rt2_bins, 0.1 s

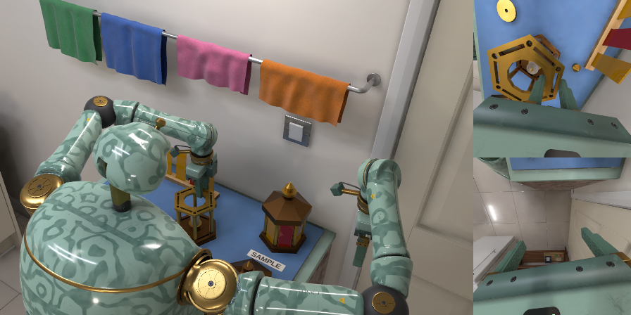R 411 -434 273, 0 -1 -100, 98 20 0, 110. L 487 83 143, 1 0 -100, 100 7 1, 28. Base. Camera -446 -561 1119, 70 39 -60, 52 -86 4

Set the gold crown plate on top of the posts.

0 128 128 128 128 128 128 0 128 128 126 128 128 128 213 128 128 128
